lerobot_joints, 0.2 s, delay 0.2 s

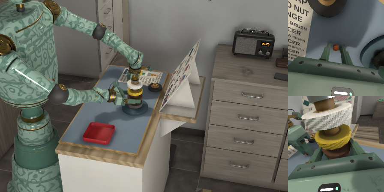R joints 59 0 -105 64 -24 -47 -56, 549 138 83, 80 54 -24, 57 -82 3, 77. L joints 53 38 -65 74 91 -98 -104, 501 286 27, -1 1 -100, 24 -97 -1, 32. Torso joints 434. Base. Camera 1062 -1537 1245, -22 80 -55, 96 28 1
{"right_j1.pos": 59.0, "right_j2.pos": 0.0, "right_j3.pos": -105.3, "right_j4.pos": 64.4, "right_j5.pos": -23.9, "right_j6.pos": -47.4, "right_j7.pos": -55.5, "right_grip.pos": 70, "left_j1.pos": 53.3, "left_j2.pos": 37.9, "left_j3.pos": -64.6, "left_j4.pos": 74.5, "left_j5.pos": 90.6, "left_j6.pos": -97.7, "left_j7.pos": -104.3, "left_grip.pos": 29, "t1.pos": 433.6, "forward.pos": 0.0, "left.pos": 0.0, "turn_left.pos": 0.0}

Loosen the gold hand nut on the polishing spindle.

{"right_j1.pos": 59.0, "right_j2.pos": -0.1, "right_j3.pos": -105.4, "right_j4.pos": 64.2, "right_j5.pos": -24.0, "right_j6.pos": -47.2, "right_j7.pos": -55.3, "right_grip.pos": 61, "left_j1.pos": 57.6, "left_j2.pos": 39.9, "left_j3.pos": -64.8, "left_j4.pos": 81.9, "left_j5.pos": 97.1, "left_j6.pos": -105.9, "left_j7.pos": -102.7, "left_grip.pos": 32, "t1.pos": 433.5, "forward.pos": 0.0, "left.pos": 0.0, "turn_left.pos": 0.0}
